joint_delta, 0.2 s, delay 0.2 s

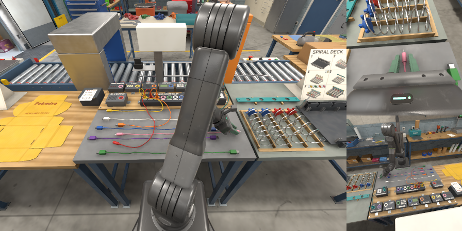R joints 26 39 123 -102 44 157, 393 -314 869, 2 -76 -64, -100 -3 0, 24. Torso joints 408. Base. Head 0 45. Camera -87 -1 1452, 71 0 -71, 0 -100 0

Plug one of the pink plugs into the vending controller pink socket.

R498504496508502498476
